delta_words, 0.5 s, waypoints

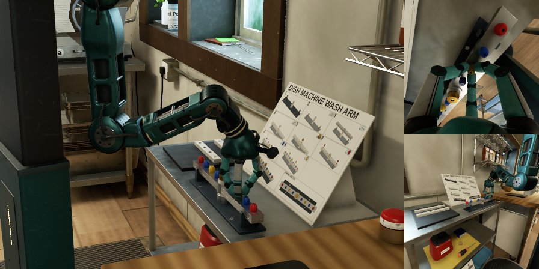R 97 548 1310, 0 100 0, -93 0 -37, 10, tips 0 -14 151, 11 7 151, -11 6 152. Base. Camera 621, 0 29 96, 100 -1 0

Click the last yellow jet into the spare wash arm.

R right 1 down 15 away 1 tipaway 0 close 4t500519489i477485483m524484482 B500500500
